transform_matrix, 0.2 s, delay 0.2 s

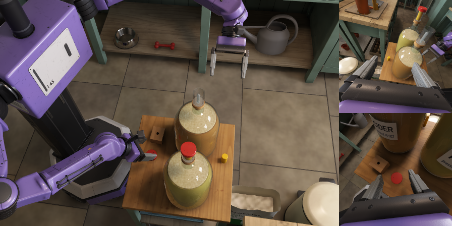R 470 -41 85, 33 52 -79, 85 -53 0, 69. L 650 247 308, 28 -79 -54, -94 -34 2, 94. Base. Camera 816 -420 1172, -27 44 -86, 89 46 -4
right matrix: 0.419 0.846 0.331 0.470 0.667 -0.534 0.520 -0.041 0.616 0.003 -0.788 0.085; gripper: 0.069
left matrix: 0.197 -0.941 0.277 0.650 -0.504 -0.339 -0.794 0.247 0.841 0.017 -0.541 0.308; gripper: 0.094
base: 0.000 0.000 0.000

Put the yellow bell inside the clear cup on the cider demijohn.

right matrix: 0.400 0.863 0.310 0.468 0.681 -0.506 0.530 -0.040 0.614 -0.001 -0.789 0.059
left matrix: 0.174 -0.952 0.250 0.660 -0.547 -0.305 -0.780 0.248 0.819 -0.002 -0.574 0.301
